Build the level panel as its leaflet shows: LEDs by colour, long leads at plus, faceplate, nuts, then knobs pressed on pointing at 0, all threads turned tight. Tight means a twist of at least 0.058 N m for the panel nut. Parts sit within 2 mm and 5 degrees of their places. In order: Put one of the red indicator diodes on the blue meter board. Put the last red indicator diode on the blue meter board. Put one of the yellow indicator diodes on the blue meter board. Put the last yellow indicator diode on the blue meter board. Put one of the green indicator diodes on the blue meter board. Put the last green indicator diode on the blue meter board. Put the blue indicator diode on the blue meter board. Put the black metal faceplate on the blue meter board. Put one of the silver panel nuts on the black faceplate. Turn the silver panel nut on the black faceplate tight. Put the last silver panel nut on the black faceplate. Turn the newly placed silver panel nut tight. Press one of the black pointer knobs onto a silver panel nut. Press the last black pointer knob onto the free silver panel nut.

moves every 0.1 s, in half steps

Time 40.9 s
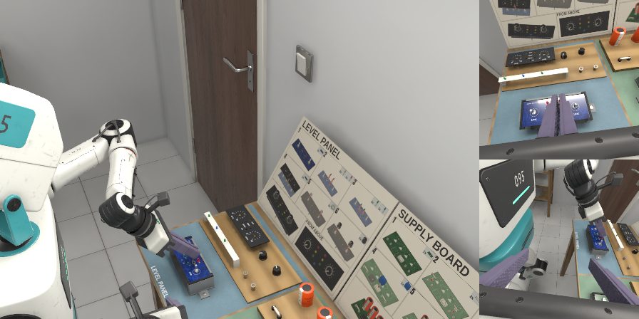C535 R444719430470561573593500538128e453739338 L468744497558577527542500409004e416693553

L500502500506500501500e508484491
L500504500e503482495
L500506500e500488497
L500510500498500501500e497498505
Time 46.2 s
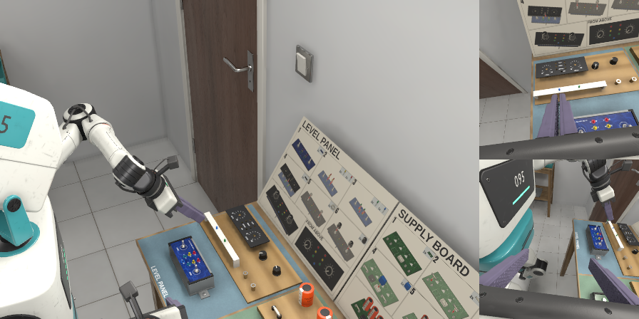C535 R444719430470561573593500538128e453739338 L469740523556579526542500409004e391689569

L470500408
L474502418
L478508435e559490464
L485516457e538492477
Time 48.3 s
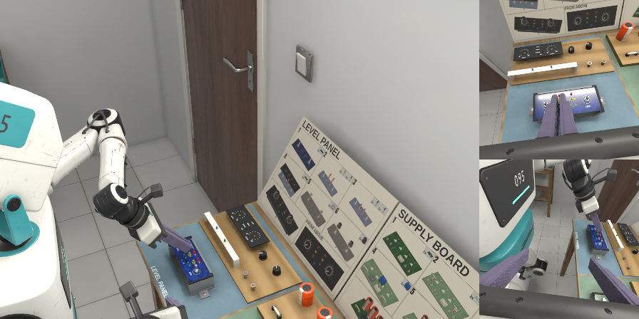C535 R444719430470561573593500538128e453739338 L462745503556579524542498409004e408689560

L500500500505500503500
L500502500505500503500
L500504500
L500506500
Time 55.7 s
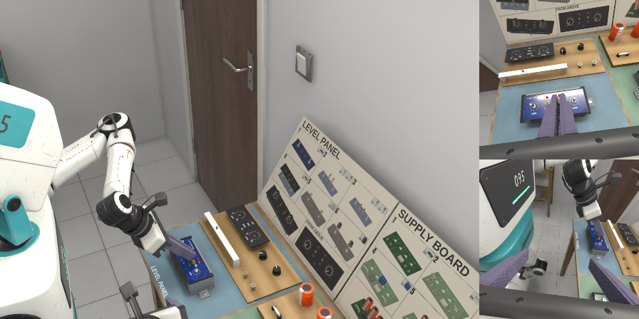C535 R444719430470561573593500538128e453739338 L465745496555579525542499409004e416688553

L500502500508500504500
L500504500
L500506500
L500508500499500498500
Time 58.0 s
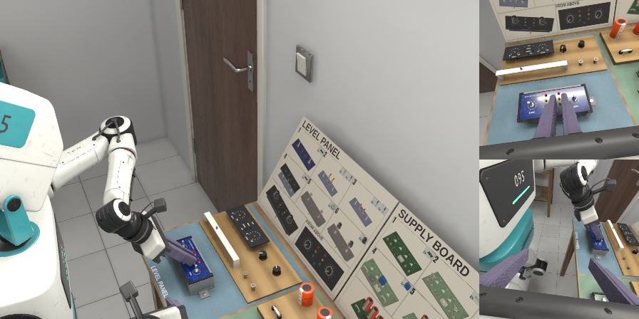C535 R444719430470561573593500538128e453739338 L465748496556578526542500409011e417690553

L514466530
L524472550
L533488571
L539502582
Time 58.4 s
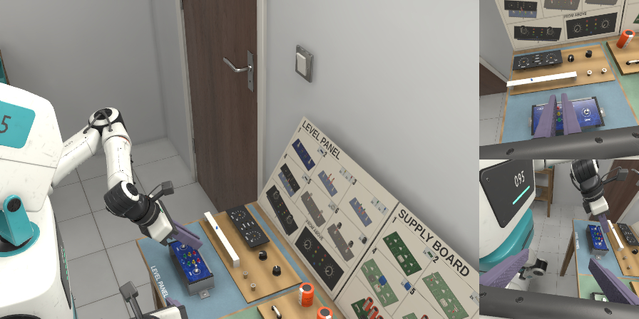C535 R444719430470561573593500538128e453739338 L470742506556578526542500409011e407688560

L540508586
L539508585
L539510585500500500500
L532520567
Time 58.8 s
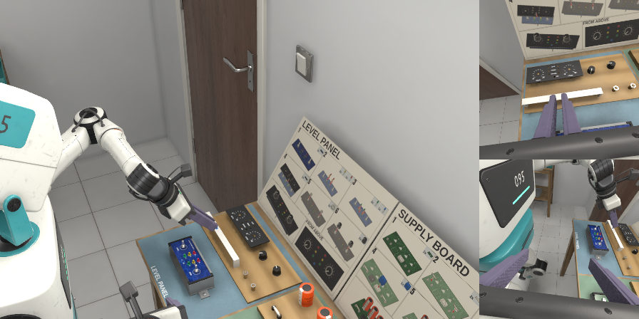C535 R444719430470561573593500538128e453739338 L479744525556579526542500409011e395691567

L519532542e479508509
L508532519e491510505
L504522507e497510503
L500514500500500500500
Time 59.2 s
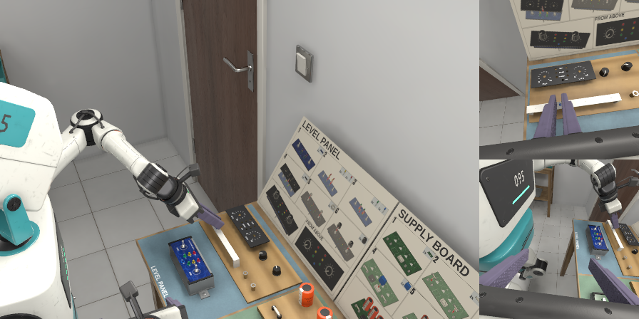C535 R444719430470561573593500538128e453738338 L482750531556579526542500409011e393694568

hold
hold
hold
L500498500500500500495
hold
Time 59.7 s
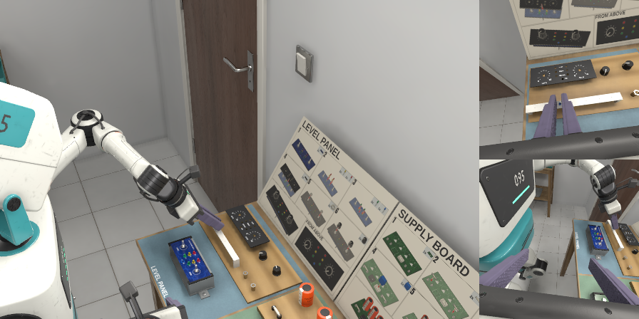C535 R444719430470561573593500538128e453738338 L482751531556579526542500409011e393694568

L500500500
hold
L500500500
L500492500
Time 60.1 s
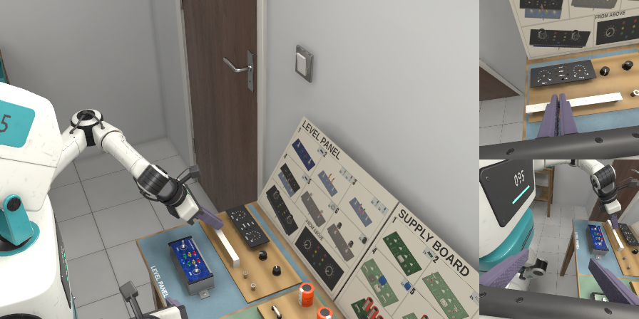C535 R444719430470561573593500538128e453738338 L482751531556579526542500409004e393694568

L500482500
L500470500
L497460497
L488458479
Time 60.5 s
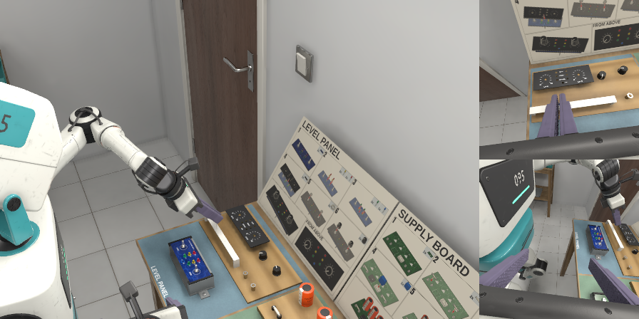C535 R444719430470561573593500538128e453738338 L482745531556579526542500409004e393692568

L474464456
L459478432
L448492416e540480480
L443498409e553476469
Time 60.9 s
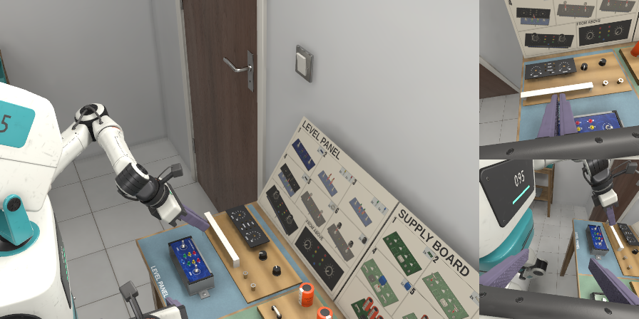C535 R444719430470561573593500538128e453739338 L473740517556579526542500409004e398688565

L443500409
L449506420
L460512437
L478516464
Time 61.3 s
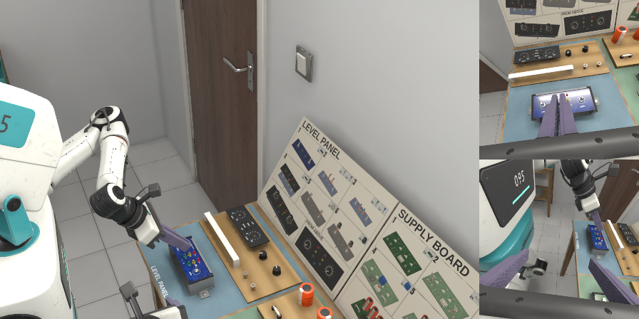C535 R444719430470561573593500538128e453738338 L462741499556578526542500409004e411685556

L491516486
L497512497
hold
hold
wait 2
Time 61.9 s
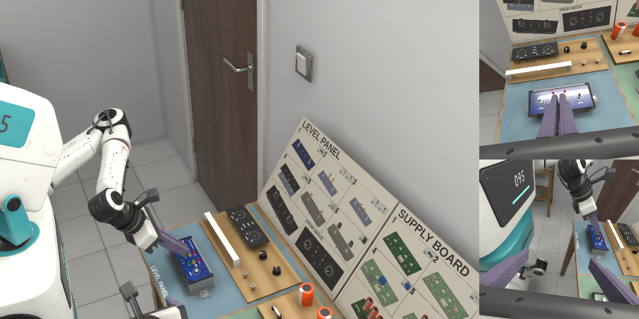C535 R444719430470561573593500538128e453739338 L461743498556579526542500409004e413686555

L500502500498500501500
L500504500
L500504500
L500504500
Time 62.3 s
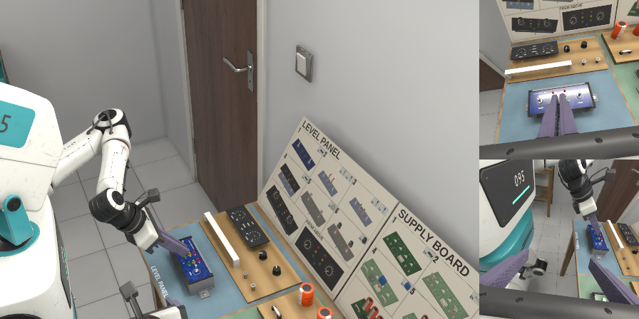C535 R444719430470561573593500538128e453739338 L461744498555579525542500409004e413686555

L500504500
L500504500
L500504500
hold
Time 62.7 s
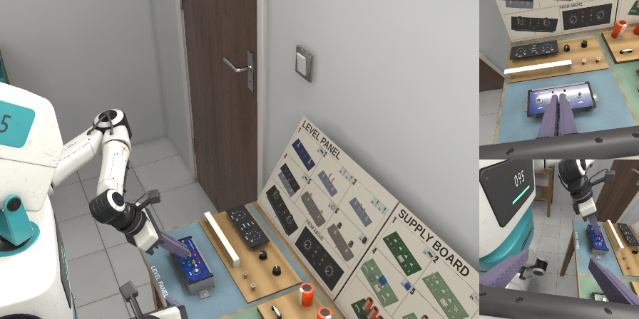C535 R444719430470561573593500538128e453739338 L461745498555579525542500409004e413687555

hold
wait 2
L500502500504500502500
L500504500505500503500
L500504500
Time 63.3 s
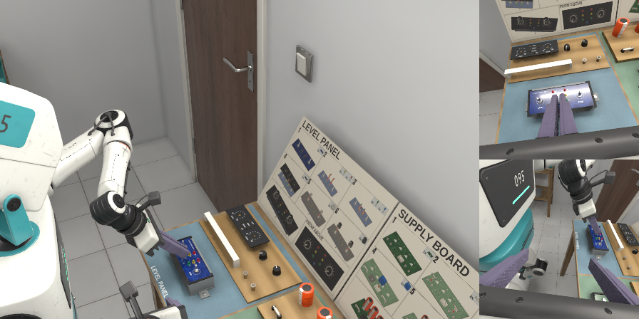C535 R444719430470561573593500538128e453739338 L461745498554579527542502409004e414687554

L500506500
L500508500499500498500
L500510500
L500510500497500497500
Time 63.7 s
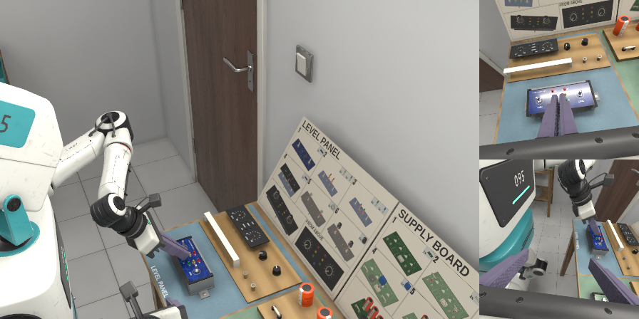C535 R444719430470561573593500538128e453739338 L461747498555579527542502409004e414688554

L500510500
L500510500
L500510500499500498500
L500508500
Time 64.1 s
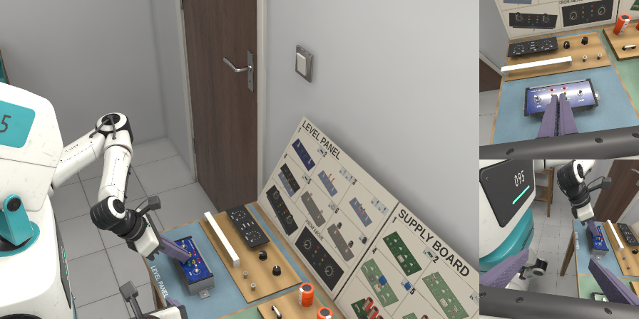C535 R444719430470561573593500538128e453739338 L461749498556579526542500409004e414690555

hold
L500502500
hold
hold
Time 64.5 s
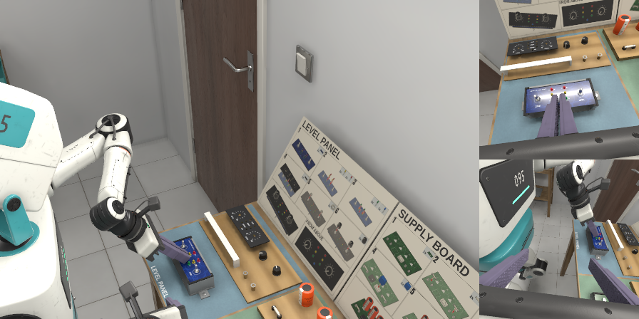C535 R444719430470561573593500538128e453739338 L461749498556578526542500409004e414690555

L498502501498500501507
hold
L500502500501500502500
hold
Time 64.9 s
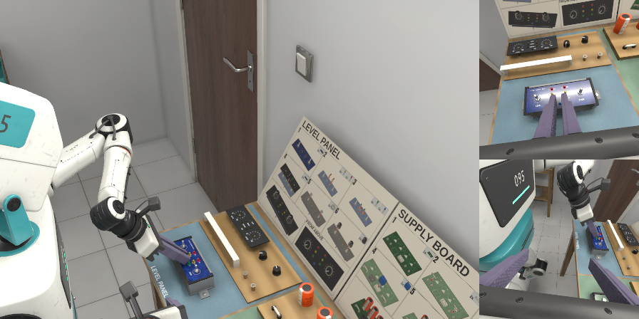C535 R444719430470561573593500538128e453739338 L461750498556579526542500409011e414690555

hold
hold
L500492500
L500480500
